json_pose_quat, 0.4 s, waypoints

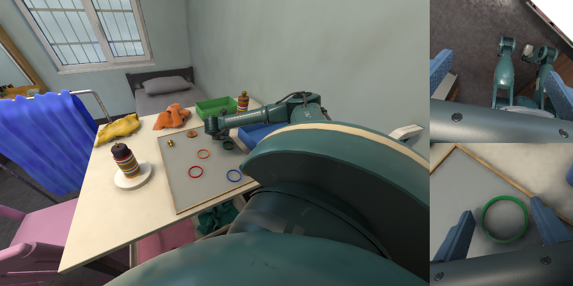R 453 -547 30, 30 -65 -70, -91 -42 1, 67. L 351 225 343, 0 0 -100, 0 -100 0, 110. Base. Head -50 41. Camera 84 -65 488, 49 -58 -65, -76 -65 0
{"right": {"position": [0.453, -0.547, 0.030], "rotation": [0.209, 0.778, -0.496, 0.323], "gripper": 0.067}, "left": {"position": [0.351, 0.225, 0.343], "rotation": [0.000, 1.000, 0.000, 0.000], "gripper": 0.110}, "base": [0.000, 0.000, 0.000], "head": [-0.868, 0.711]}

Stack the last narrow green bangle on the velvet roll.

{"right": {"position": [0.453, -0.548, 0.024], "rotation": [0.209, 0.778, -0.495, 0.324]}, "head": [-0.866, 0.711]}
